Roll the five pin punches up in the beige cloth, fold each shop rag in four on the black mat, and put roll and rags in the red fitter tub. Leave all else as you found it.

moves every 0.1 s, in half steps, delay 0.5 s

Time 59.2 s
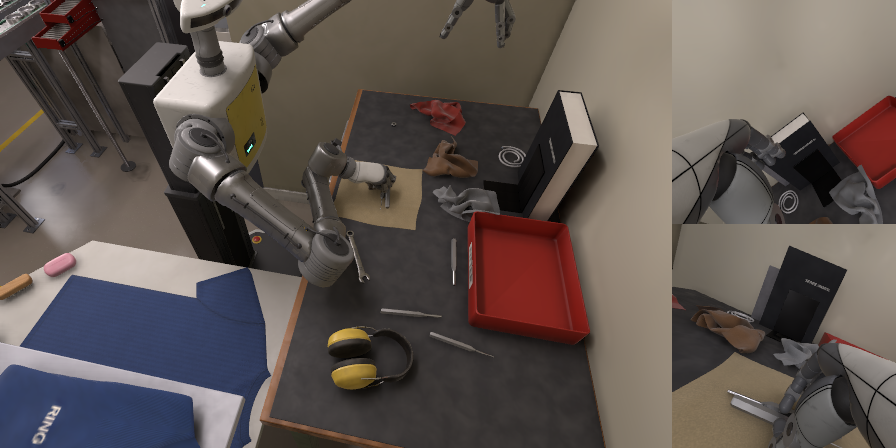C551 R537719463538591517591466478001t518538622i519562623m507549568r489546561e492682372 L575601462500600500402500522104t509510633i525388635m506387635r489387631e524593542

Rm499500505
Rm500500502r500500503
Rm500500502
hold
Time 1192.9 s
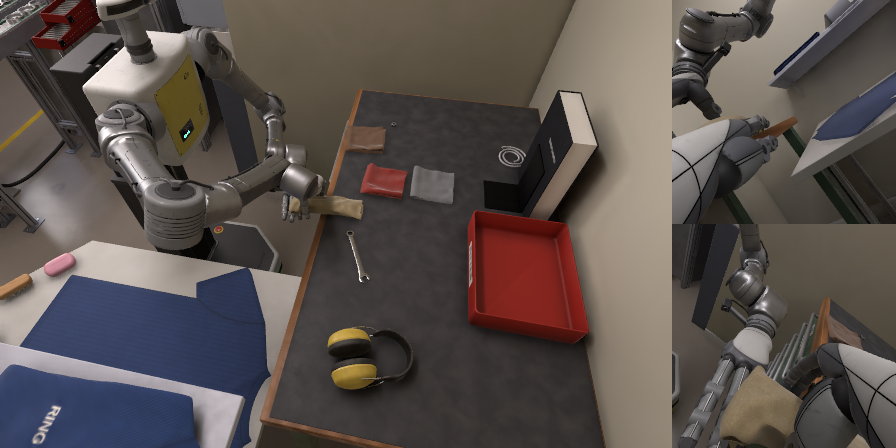C551 R479722448499600500521500598070t512508634i525594635m507594635r488594631e426631363 L462748454502577436497564577039t530395601i529345605m505334610r481344606e432732587

R496506502
R496506502t501504500i500495500m500495500r500495500
R498504501t500501500i500499500m500499500r500496500
R499504503t500505500i500497500m500498500r500494500
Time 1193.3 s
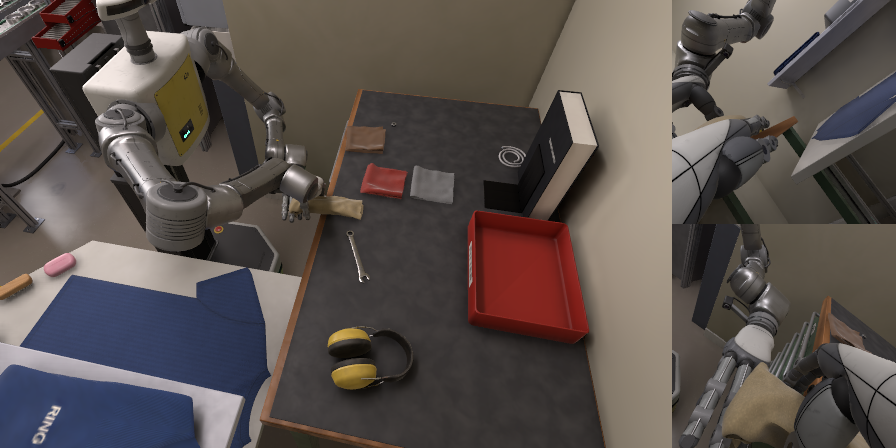C551 R479724448499600500521500598065t512510634i525591635m507592636r488591631e426632363 L462748454502577436497564577039t530395601i529345605m505334610r481344605e432732587

R497506503t500501500i500499500r500499500
R496506502t501503500i500496500m500495500r500497500
R498506501t501504500i500496500m500495500r500498500 Lr500498498
R498506501i500495500m500495500r500495500
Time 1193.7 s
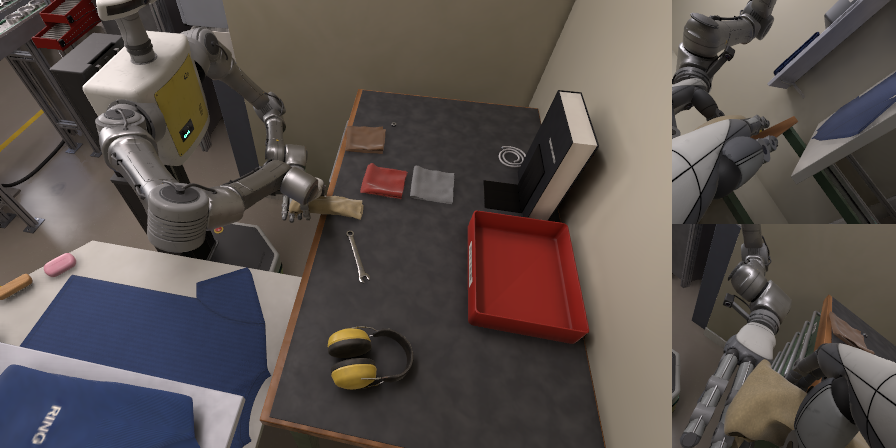C551 R479725448499600500521500598055t513515634i525585635m507586636r488586631e426633363 L462748454502577436497564577039t530395601i529345605m505334610r481344605e432732587

R498504501t501504500i500496500m500496500
R498504501t501504500i500495500m500495500r500496500 Lr500499499
R499504503t501504500
R499506503t501504500i500495500m500495500r500496500
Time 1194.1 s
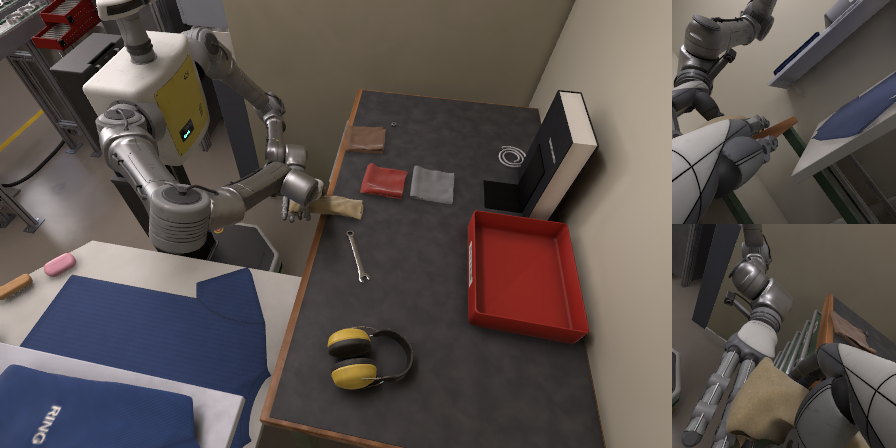C551 R479727448499600500521500598048t513518634i525582635m507582636r488582631e427634363 L462748454502577436497564577039t530395601i529345605m505334610r481344605e432732587

R496506502t501504500i500497500
R496504502i500499500m500499500r500496500
Rt501509498i499495499m500497499r500494500
Rt501515496i499492498m500495498r500494500 Lr500500499
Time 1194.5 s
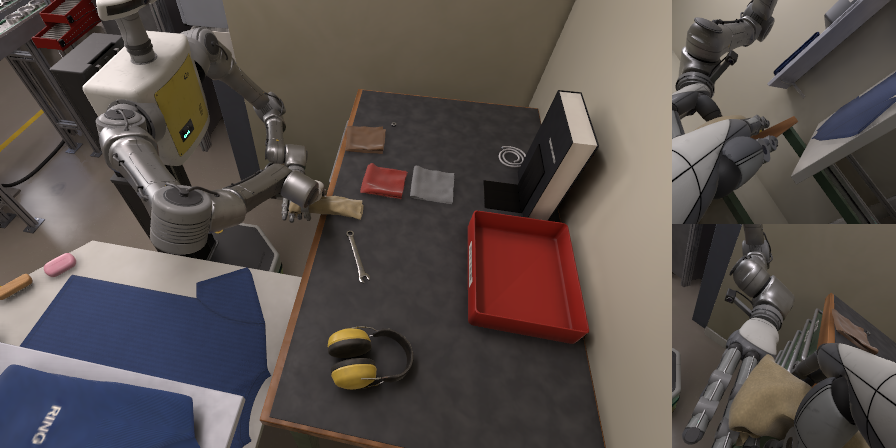C551 R479728448499600500521500598036t514524634i525576635m507576636r488577631e427635364 L462748454502577436497564577039t530395601i529345605m505334610r481343605e432732587

Rt501511498i499493499
Rt500505500i500497500m500498500
Rt499499501i500499500r500498500 Lr500499499
Rt499499501i500499500r500498500
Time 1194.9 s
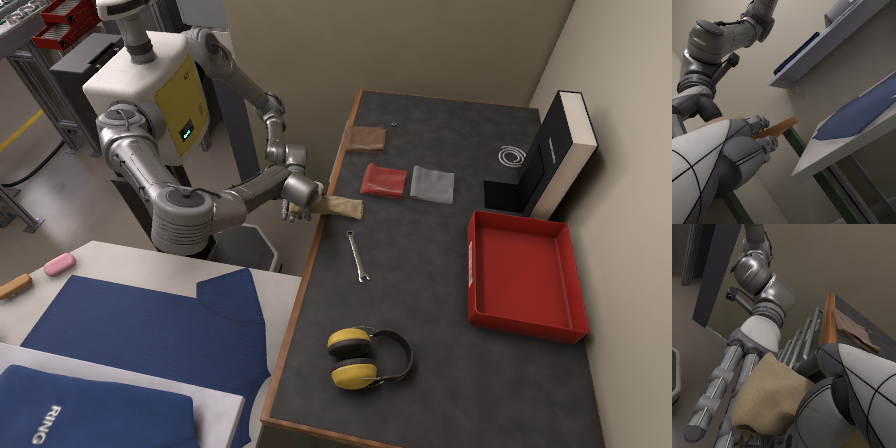C551 R479729448499600500521500598030t515527634i525573635m507574635r489572631e427636364 L462748454502577436497564577039t530395601i529345605m505334610r481343605e432732587

Rt499499500m500499500r500497500
Rr500499500
Rt500498501i500502501m500501501r500504500
Rt500500501r500503500 Lr499499499
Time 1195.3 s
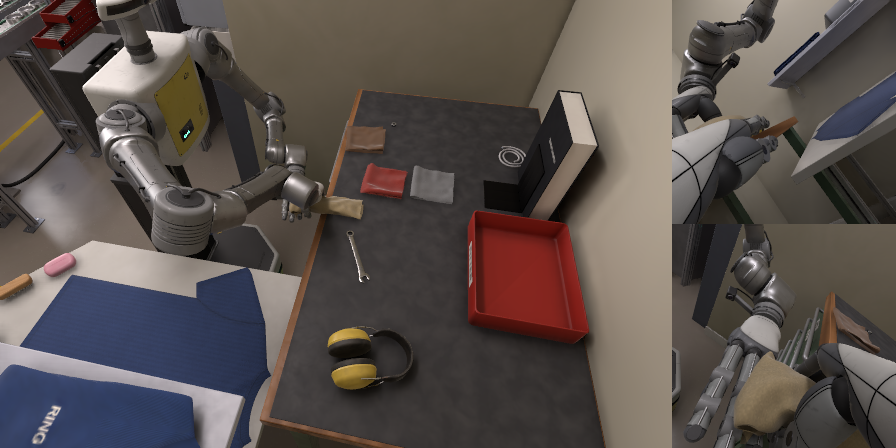C551 R479729448499600500521500598020t516534633i524570635m507570634r489568631e427636364 L462748454502577436497564577039t530395601i529345605m505334610r481344605e432732588

Rt500505499i500499499m499500500r500499500
Rt501511497i500494498m500497499r500496500
Rt501511498m500496499
Rt501514496i499492498m500496498 Lr500499499
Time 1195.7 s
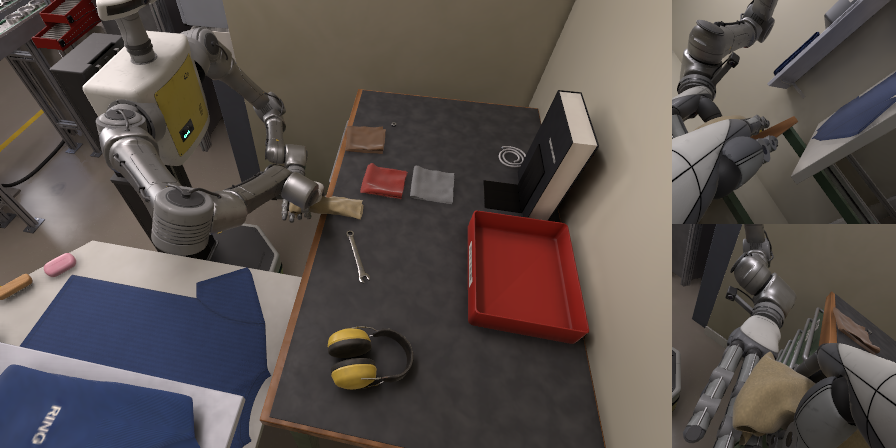C551 R479729448499600500521500598022t516532633i524570635m507569635r489567631e427636364 L462748454502577436497564577039t530395601i529345605m505334610r481344605e432732587

Rt501517495i499490498m500496499
Rt501517494m500497499
Rt501515495
Rt501514496i499490498
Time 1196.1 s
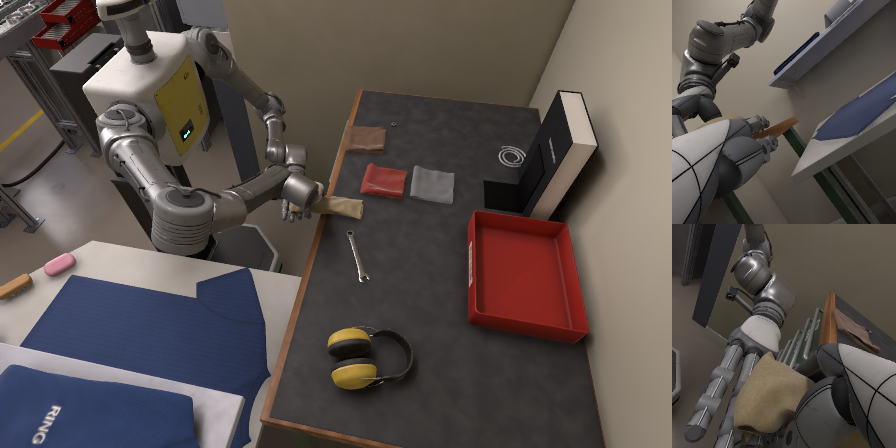C551 R479729448499600500521500598017t516535633i525569634m506568634r489566631e427636364 L462748454502577436497564577039t530395601i529345605m505334610r481343605e432732588

Rt501513496
Rt501513496
Rt501514496r500498500 Lr500500501
Rt501514496
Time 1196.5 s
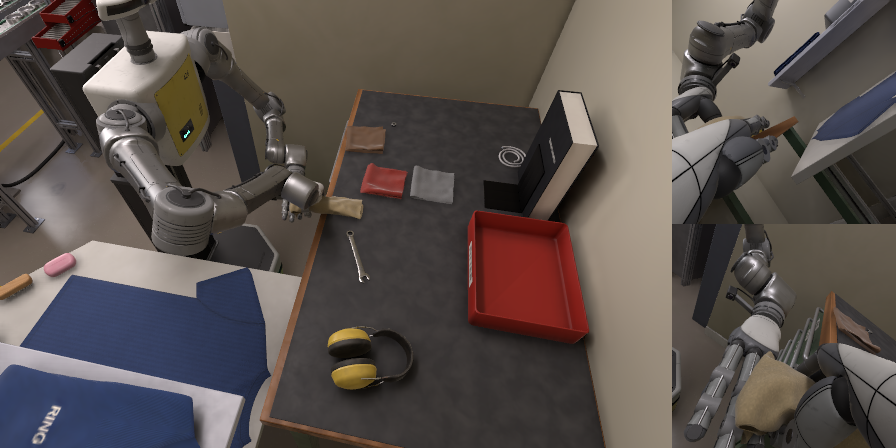C551 R479729448499600500521500598011t517539632i525569634m506564633r489566631e427636364 L462748454502577436497564577039t530395601i529345605m505334610r481343604e432732588

Rt501514496
Rt501514496r500496499
Rt501514496 Lr500500499
Rt501514495
Rt501515495 Lr500501500
Rt501515495
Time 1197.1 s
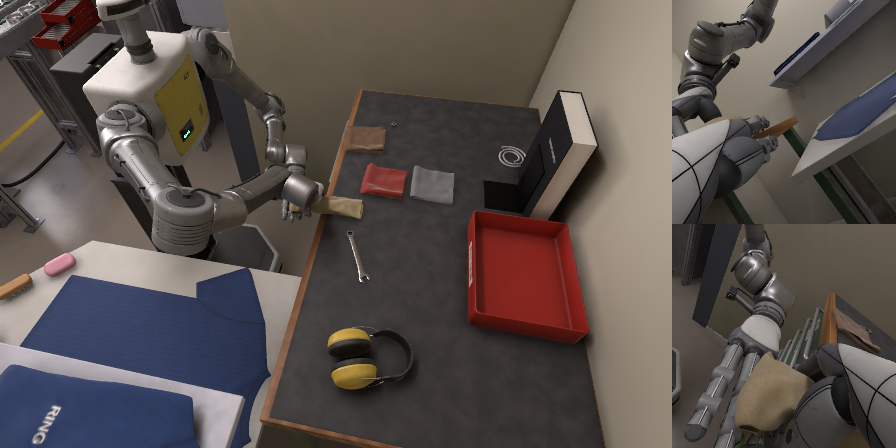C551 R479729448499600500521500598012t517539632i525569635m506564633r489567632e427636364 L462748454502577436497564577039t530395601i529345605m505334610r481343605e432732588

Rt501514496
Rt501514496 Lr500499500
Rt501514496 Lr500499499
Rt501514496
Rt501514496
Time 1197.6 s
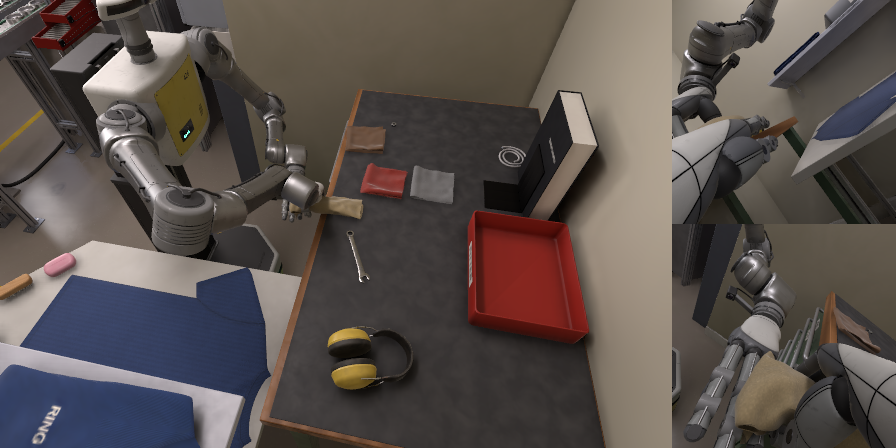C551 R479729448499600500521500598011t517539632i525569634m506564633r489566632e427636364 L462748454502577436497564577039t530395601i529345605m505334610r481345606e432732588

Rt501514496
Rt501515496
Rt501515496
Rt501515495
Rt501515495
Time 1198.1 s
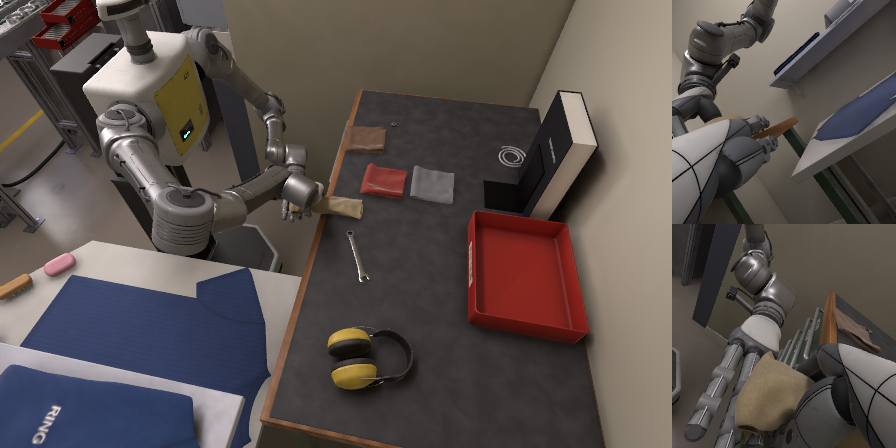C551 R479729448499600500521500598012t517538632i525569634m506564633r489566632e427636364 L462748454502577436497564577039t530395601i529345605m505334610r481344605e432732588

Rt501515495m500499500
Rt501515496 Lr500499500
Rt501514496
Rt501514496
R499494503t501515495 Lr500500499
Rt501515495 Lr500499498
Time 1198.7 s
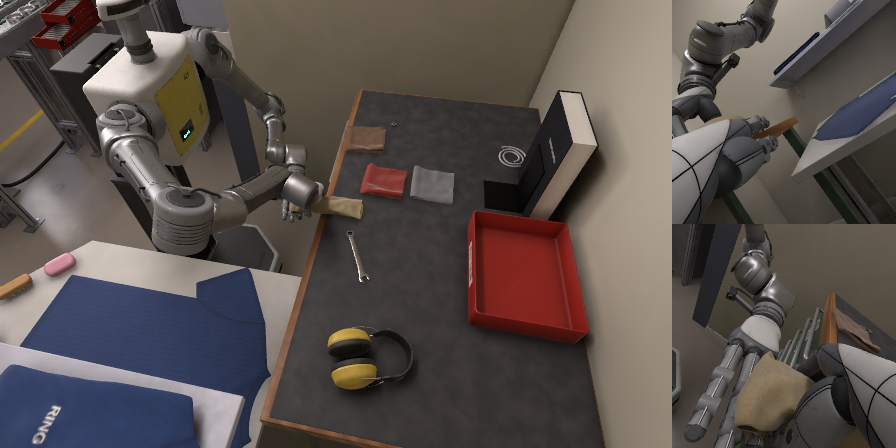C551 R479729448499600500521500598011t517539632i525569634m506563633r489566632e427636364 L462748454502577436497564577039t530395601i529345605m505334610r481344605e432732588

Rt501515495
R496496502t501515496 Lr500499498
Rt501515496 Lr500498497
R496496502499500498500t501515496
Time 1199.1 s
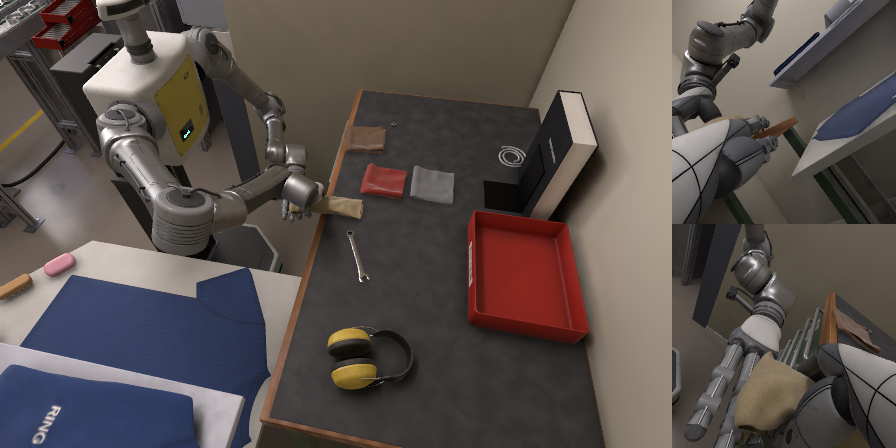C551 R479729448499600500521500598011t517538632i525569634m506563633r489566632e427636364 L462748454502577436497564577039t530395601i529345605m505334610r481343605e432732588

R498496501497500499500t501515495i499489497 Lr500497497
R498494501496500500500t501516495
R499494503494500501500t501516495 Lr500497496
R498494501491500500500t501515495 Lr500498497
R498492501487500501500t501515495e516480517 Lr500499499
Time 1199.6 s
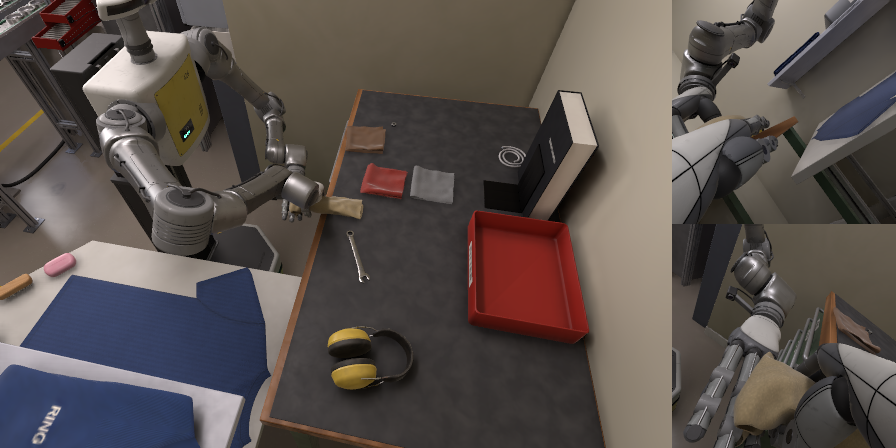C551 R479729448499600500521500598011t517538632i525569634m506563633r489566632e427636364 L462748454502577436497564577039t530395601i529345605m505334610r481346609e432732588

R496492502486500502500t501515495 Lr500501500
R498492501487500501500t501515496
R497492499487500501500t501515496 Lr500501501
R498490501485500500500t501515496
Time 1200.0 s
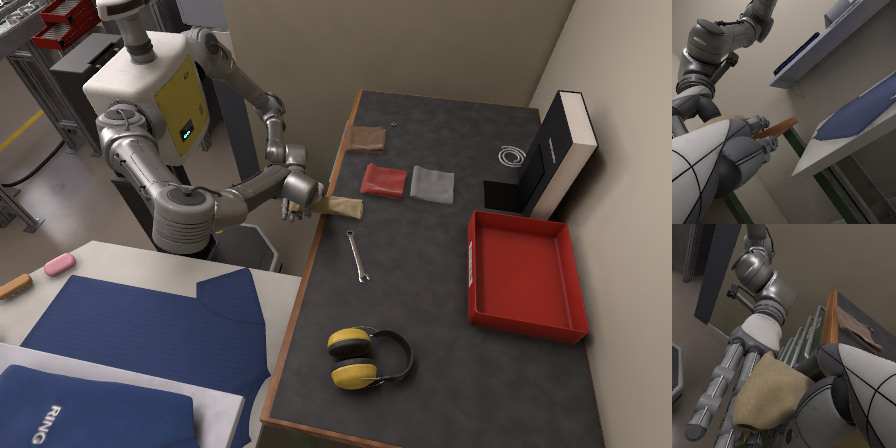C551 R479729447499600496521504598011t517538632i525567634m506563633r489566632e428635365 L462748454502577436497564577039t530395601i529345605m505334610r481343605e432732588

R496490502485500500500t501516495
R496490502487500501500t501516495
R498490501487500501500t501516495
R498490501485500500500t501516495
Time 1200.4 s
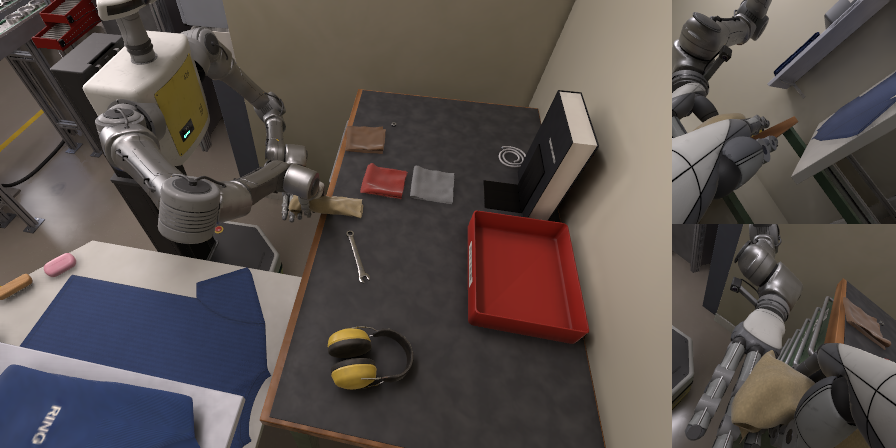C551 R479729447498599487521513597011t517538632i525567634m506563633r489566632e431631368 L462748454502577436497564577039t530395601i529345605m505334610r481344605e432732588

R498490501485500500500t501516495
R496488502486500502500t501516495
R496488500486500502500t501516495
R498488501485500500500t501515495
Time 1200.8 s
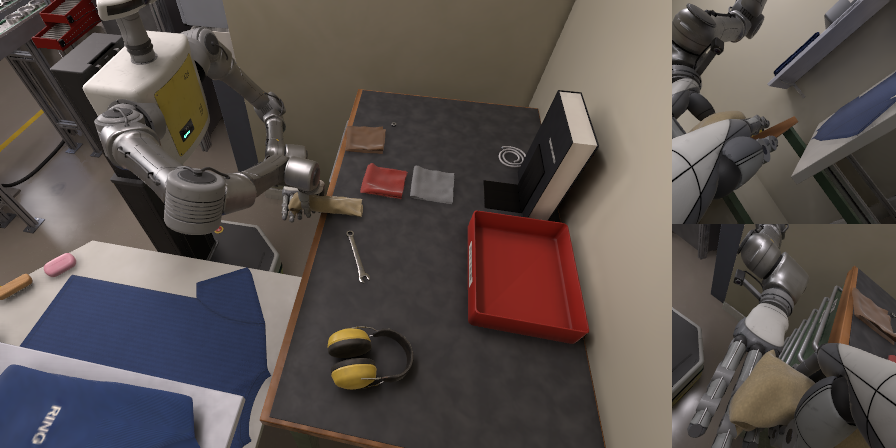C551 R478727446496597477521524595011t517538632i525567634m506563633r489566632e434628371 L462748454502577436497564577039t530395601i529345605m505334610r481343605e432732588

R498486501487500500500t501515495
R496484502487502501500t501515495
R498482501489500501500t501515496
R498484501489500501500t501514496
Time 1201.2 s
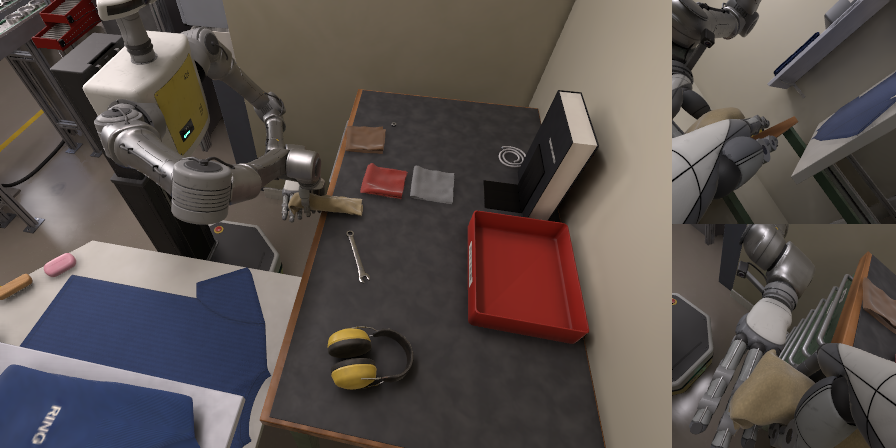C551 R478726445495594466520534592010t517538632i525567634m506563633r489566632e437626375 L462748454502577436497564577039t530395601i529345605m505334610r481343605e432732588

R498486501492500502500t501514496
R499486503492500502500t501515495
R498486501492500502500t501515495
R496486502494500501500t501515495
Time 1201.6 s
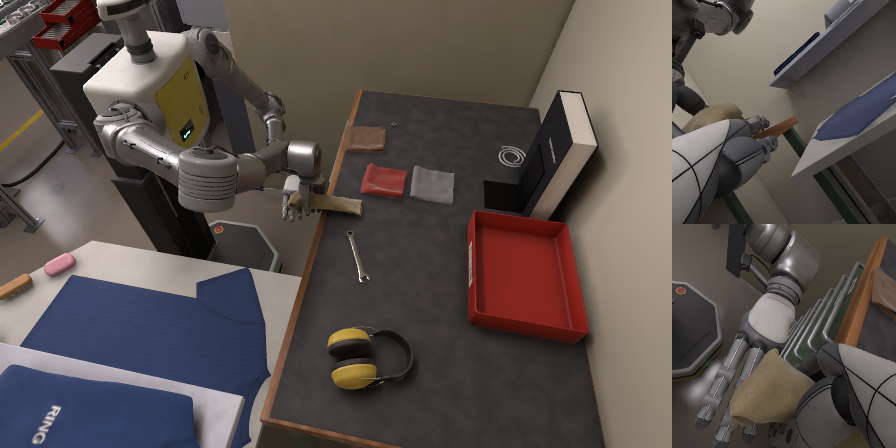C551 R478724444493590457520544588010t517539632i525567634m506563633r489566632e440622379 L462748454502577436497564577039t530395601i529345605m505334610r481343605e432732588

R496488502t501515495
R497490503497500499500t501514496
R498492501t501514496
Rt501514496
